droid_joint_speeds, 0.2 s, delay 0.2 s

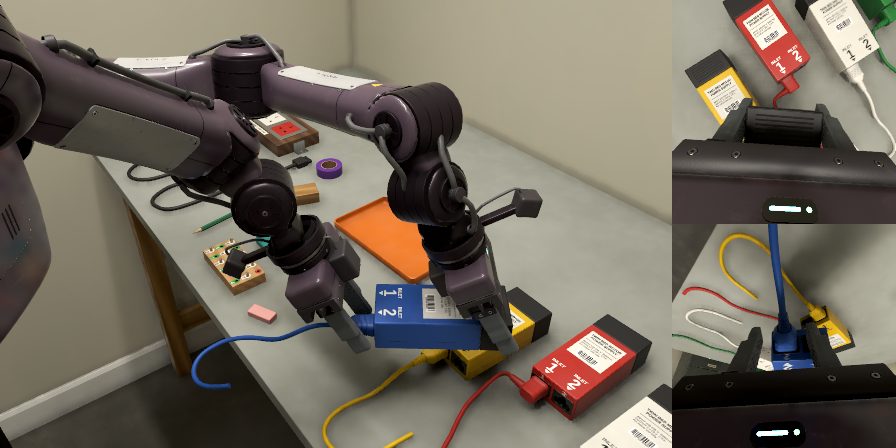R joints 132 -9 -129 98 -48 8 -165, 522 59 140, 47 0 -88, 0 100 0, 50. L joints 88 16 -81 62 -75 -26 -50, 695 76 136, 47 0 -88, 0 -100 0, 70. Torso joints 672. Camera 560 -467 672, -9 81 -59, 100 8 -5

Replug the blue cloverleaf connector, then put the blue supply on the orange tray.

[0.29, 0.13, 0.25, 0.28, -0.15, 0.14, 0.13, 0.55, 0.00, 0.00, 0.00, 0.00, 0.00, 0.00, 0.00, 0.46, 0.000]
